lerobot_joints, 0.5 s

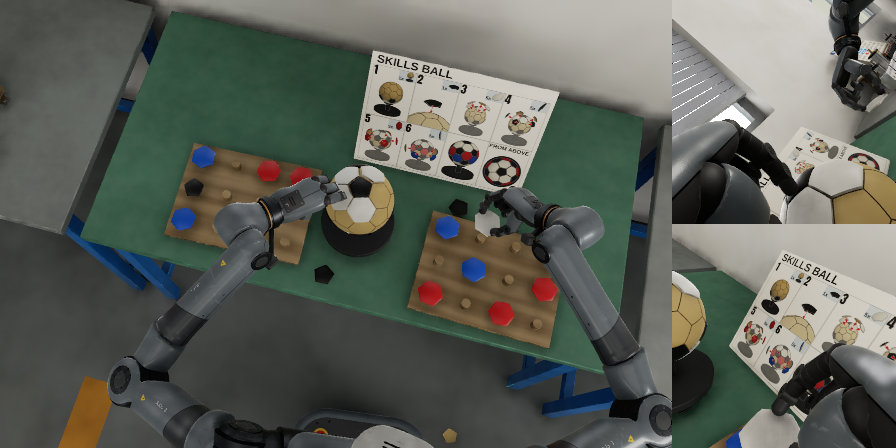R joints 41 67 -32 105 89 -59 23, 615 -200 990, -15 39 -91, 93 37 0, 20, tips 16 22 123, 26 72 125, 6 45 64, -14 43 57. L joints 19 57 -12 121 84 -39 -27, 597 143 1042, 46 -42 -78, -37 71 -60, 15, tips 17 -24 124, 25 -68 125, 6 -44 74, -13 -41 67. Torso joints 629. Base. Camera 103 66 2334, 32 4 -95, 13 -99 0
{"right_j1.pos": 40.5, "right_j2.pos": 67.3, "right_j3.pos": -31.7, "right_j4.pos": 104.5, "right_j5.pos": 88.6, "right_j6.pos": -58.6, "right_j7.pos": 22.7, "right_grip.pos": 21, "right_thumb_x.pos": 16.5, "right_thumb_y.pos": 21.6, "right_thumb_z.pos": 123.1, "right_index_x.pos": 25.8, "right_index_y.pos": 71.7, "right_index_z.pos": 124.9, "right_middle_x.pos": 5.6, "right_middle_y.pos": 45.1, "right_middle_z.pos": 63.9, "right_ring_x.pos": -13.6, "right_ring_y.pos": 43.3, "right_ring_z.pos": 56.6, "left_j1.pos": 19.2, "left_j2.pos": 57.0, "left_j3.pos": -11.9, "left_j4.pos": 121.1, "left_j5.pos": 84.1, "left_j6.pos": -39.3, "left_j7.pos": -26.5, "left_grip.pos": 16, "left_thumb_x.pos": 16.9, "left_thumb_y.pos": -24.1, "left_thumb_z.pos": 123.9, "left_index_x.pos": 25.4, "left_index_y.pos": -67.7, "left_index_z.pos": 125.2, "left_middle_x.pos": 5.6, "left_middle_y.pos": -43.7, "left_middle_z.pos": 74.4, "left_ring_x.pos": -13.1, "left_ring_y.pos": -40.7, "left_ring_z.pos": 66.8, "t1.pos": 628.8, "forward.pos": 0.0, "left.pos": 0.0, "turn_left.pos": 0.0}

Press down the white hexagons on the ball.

{"right_j1.pos": 40.5, "right_j2.pos": 67.4, "right_j3.pos": -31.8, "right_j4.pos": 104.6, "right_j5.pos": 88.6, "right_j6.pos": -58.6, "right_j7.pos": 22.8, "right_grip.pos": 5, "right_thumb_x.pos": 17.6, "right_thumb_y.pos": 28.3, "right_thumb_z.pos": 122.1, "right_index_x.pos": 25.7, "right_index_y.pos": 65.3, "right_index_z.pos": 123.8, "right_middle_x.pos": 5.6, "right_middle_y.pos": 45.1, "right_middle_z.pos": 63.7, "right_ring_x.pos": -13.5, "right_ring_y.pos": 43.3, "right_ring_z.pos": 56.5, "left_j1.pos": 18.4, "left_j2.pos": 55.4, "left_j3.pos": -12.4, "left_j4.pos": 120.3, "left_j5.pos": 84.0, "left_j6.pos": -37.4, "left_j7.pos": -28.3, "left_grip.pos": 16, "left_thumb_x.pos": 17.1, "left_thumb_y.pos": -24.7, "left_thumb_z.pos": 123.3, "left_index_x.pos": 25.1, "left_index_y.pos": -68.0, "left_index_z.pos": 125.3, "left_middle_x.pos": 5.6, "left_middle_y.pos": -43.7, "left_middle_z.pos": 74.5, "left_ring_x.pos": -13.1, "left_ring_y.pos": -40.6, "left_ring_z.pos": 66.3, "t1.pos": 628.7, "forward.pos": 0.0, "left.pos": 0.0, "turn_left.pos": 0.0}
